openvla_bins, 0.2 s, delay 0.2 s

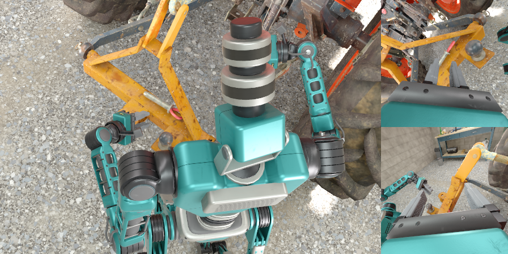R 140 -226 1283, -99 2 13, 4 -88 47, 94. L -153 -25 1383, 55 -28 78, -4 93 36, 28. Camera 1385, 15 -42 -90

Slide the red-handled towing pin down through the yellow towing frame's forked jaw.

128 128 128 128 128 128 255 143 124 150 132 123 154 77
